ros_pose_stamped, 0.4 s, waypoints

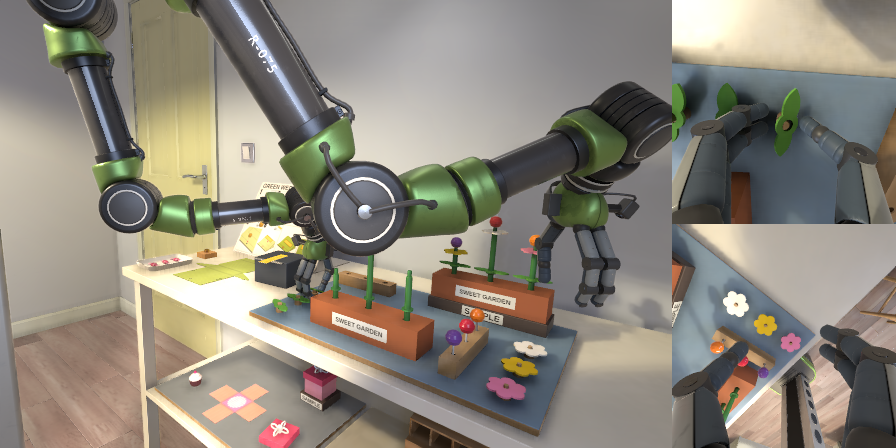R 544 -489 946, 0 0 -100, -62 -78 0, 79, tips 0 -49 146, 12 47 147, -12 47 147. L 525 56 792, -1 11 -99, 99 11 0, 34, tips 0 26 145, 12 -25 147, -12 -25 147. Camera -75 -640 1114, 68 71 -16, 72 -69 3
right_pose: {position: {x: 0.5445, y: -0.4886, z: 0.9465}, orientation: {x: 0.944, y: -0.330, z: 0.000, w: 0.002}}
right_gripper: {position: 0.0792}
right_thumb: {thumb_x: 0.0000, thumb_y: -0.0490, thumb_z: 0.1456}
right_index: {index_x: 0.0115, index_y: 0.0474, index_z: 0.1469}
right_middle: {middle_x: -0.0115, middle_y: 0.0474, middle_z: 0.1469}
left_pose: {position: {x: 0.5247, y: 0.0561, z: 0.7924}, orientation: {x: -0.666, y: -0.744, z: -0.036, w: 0.040}}
left_gripper: {position: 0.0340}
left_thumb: {thumb_x: 0.0000, thumb_y: 0.0261, thumb_z: 0.1452}
left_index: {index_x: 0.0115, index_y: -0.0249, index_z: 0.1466}
left_middle: {middle_x: -0.0115, middle_y: -0.0251, middle_z: 0.1468}

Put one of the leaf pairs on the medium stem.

right_pose: {position: {x: 0.5444, y: -0.4886, z: 0.9466}, orientation: {x: 0.944, y: -0.330, z: 0.000, w: 0.002}}
right_gripper: {position: 0.0796}
right_thumb: {thumb_x: 0.0000, thumb_y: -0.0487, thumb_z: 0.1456}
right_index: {index_x: 0.0115, index_y: 0.0477, index_z: 0.1469}
right_middle: {middle_x: -0.0115, middle_y: 0.0477, middle_z: 0.1469}
left_pose: {position: {x: 0.5200, y: 0.0551, z: 0.7930}, orientation: {x: -0.666, y: -0.744, z: -0.036, w: 0.040}}
left_gripper: {position: 0.0339}
left_thumb: {thumb_x: 0.0000, thumb_y: 0.0259, thumb_z: 0.1453}
left_index: {index_x: 0.0115, index_y: -0.0246, index_z: 0.1468}
left_middle: {middle_x: -0.0115, middle_y: -0.0246, middle_z: 0.1470}
